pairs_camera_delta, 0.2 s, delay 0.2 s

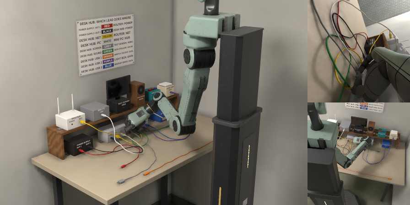R -136 173 2468, -43 68 59, -70 16 -70, 6, tips 22 39 128, 24 73 130, 8 54 75, -13 52 68. Base. Camera 1760, 0 -95 -32

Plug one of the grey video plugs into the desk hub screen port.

position x=-2 y=+7 z=+4 grip=-6 thumb thumb_x=+2 thumb_y=+17 thumb_z=-7 index index_x=+3 index_y=-17 index_z=-8 middle middle_x=+0 middle_y=+0 middle_z=-1 ring ring_x=+0 ring_y=+1 ring_z=+0 | base forward=+0 left=+0 turn_left=+0.0
